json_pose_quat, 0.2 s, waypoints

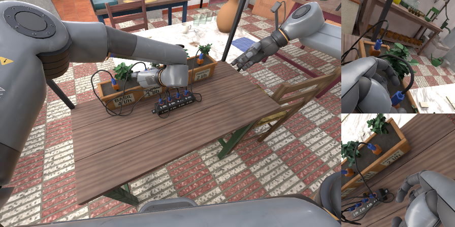R 578 -307 1005, -37 85 -38, 60 -9 -79, 13, tips 17 26 107, 26 67 109, 6 44 75, -13 40 66. L 661 53 932, 89 7 -45, 18 -97 19, 24, tips 17 -18 108, 26 -74 109, 6 -44 75, -13 -40 66. Base. Camera 124 -7 1331, 59 -6 -80, -10 -100 0
{"right": {"position": [0.578, -0.307, 1.005], "rotation": [0.555, -0.739, -0.381, -0.035], "gripper": 0.013, "thumb": [0.017, 0.026, 0.107], "index": [0.026, 0.067, 0.109], "middle": [0.006, 0.044, 0.075], "ring": [-0.013, 0.040, 0.066]}, "left": {"position": [0.661, 0.053, 0.932], "rotation": [0.035, 0.843, 0.126, 0.522], "gripper": 0.024, "thumb": [0.017, -0.018, 0.108], "index": [0.026, -0.074, 0.109], "middle": [0.006, -0.044, 0.075], "ring": [-0.013, -0.040, 0.066]}, "base": [0.000, 0.000, 0.000]}

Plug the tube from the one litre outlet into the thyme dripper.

{"right": {"rotation": [0.554, -0.739, -0.383, -0.039], "index": [0.026, 0.068, 0.109], "middle": [0.006, 0.044, 0.074]}, "left": {"position": [0.645, 0.052, 0.941], "rotation": [0.033, 0.844, 0.128, 0.520], "gripper": 0.025, "index": [0.027, -0.074, 0.109], "middle": [0.006, -0.044, 0.074], "ring": [-0.013, -0.041, 0.067]}}
